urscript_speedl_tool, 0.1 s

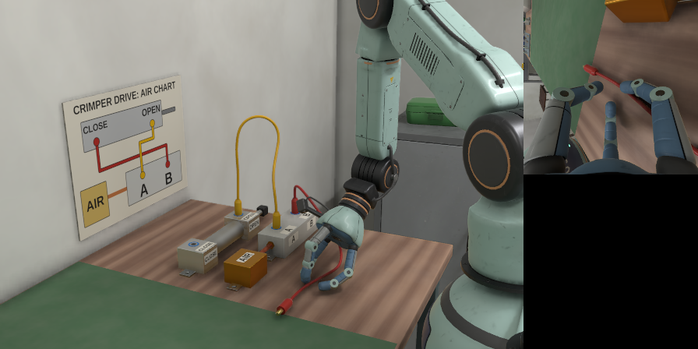R 83 529 1006, -54 65 -53, 47 76 45, 30, tips 0 -21 147, 21 12 145, -21 12 145. Base. Camera 557, -1 31 95, 100 2 0

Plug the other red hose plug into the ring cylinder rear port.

speedl(in_tool([0.019, -0.055, -0.003, 0.00, -0.14, -0.11]), a=5)
rq_move(204)
set_thumb([0.000, 0.000, 0.000])
set_index([0.000, 0.000, 0.000])
set_middle([0.000, 0.000, 0.000])
set_base([0.000, 0.000, 0.00])
